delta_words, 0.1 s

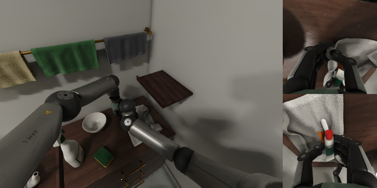R -57 653 426, 4 98 21, -94 11 -34, 20, tips 0 -20 145, 23 15 146, 0 17 147, -23 17 147. L -149 671 530, 8 99 6, 87 -10 48, 1, tips 0 8 146, 23 -1 145, 0 -10 148, -23 -1 145. Base. Head -8 42. Camera 706, 0 67 74, 100 0 0

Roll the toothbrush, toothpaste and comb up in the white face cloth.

R right 5 up 4 away 2 ccw 1 tipright 1 close 15t500507498i500497499m500496499r500495498 L right 0 tipaway 0 close 1t500490495i500501500m500509497r500500500
